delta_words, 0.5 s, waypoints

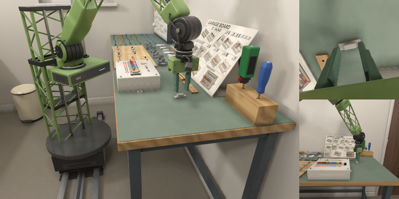R 129 346 774, 0 100 0, -94 0 -33, 37. Base. Camera 377, 0 45 90, 100 0 0

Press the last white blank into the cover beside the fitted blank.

R left 1 down 25 ccw 1 B500500500
